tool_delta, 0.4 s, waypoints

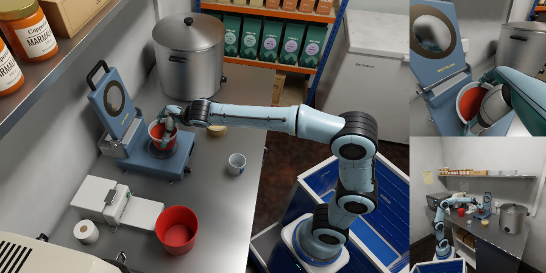R -167 834 738, -51 86 -11, -21 0 98, 106, tips 18 -12 147, 25 110 149, 4 112 149, -15 107 145, -33 105 130. Camera 995, 0 76 65, 100 0 0

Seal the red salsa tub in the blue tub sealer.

R494504531500500500485t500533505i500481500m500485499r500495500l500500500
